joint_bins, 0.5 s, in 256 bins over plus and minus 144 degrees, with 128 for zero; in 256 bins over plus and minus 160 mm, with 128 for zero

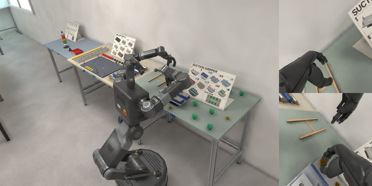R joints 116 5 -102 92 79 -61 65, 480 129 965, -4 -1 -100, 87 50 -4, 20, tips 15 26 124, 24 63 125, 7 61 125, -10 43 56, -22 42 51. L joints 111 46 -88 85 73 -77 46, 618 263 1043, 0 0 -100, -100 -9 0, 53, tips 15 -13 124, 23 -81 125, 7 -81 125, -10 -40 66, -21 -39 59. Torso joints 226. Base. Camera -577 -1288 2066, 39 74 -55, 85 -52 -11

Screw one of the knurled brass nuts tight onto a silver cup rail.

128 128 128 128 128 128 128 14 128 128 128 128 128 128 128 129 129 128 128 128 128 128 128 128 128 128 128 128 128 128 142 128 128 128 128 128 128 128 128 128 128 128 128 128 128 128 128 128 128 128
